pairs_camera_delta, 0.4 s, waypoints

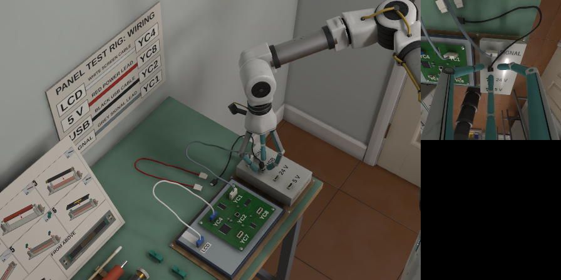R 145 66 1696, 11 72 69, 88 -38 26, 30, tips 0 -25 200, 21 12 199, -13 8 200. Base. Camera 1437, 0 -63 -78

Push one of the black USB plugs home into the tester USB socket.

position x=+0 y=+0 z=-1 grip=-7 thumb thumb_x=+0 thumb_y=+5 thumb_z=-1 index index_x=-6 index_y=-3 index_z=+0 middle middle_x=+0 middle_y=+0 middle_z=+0
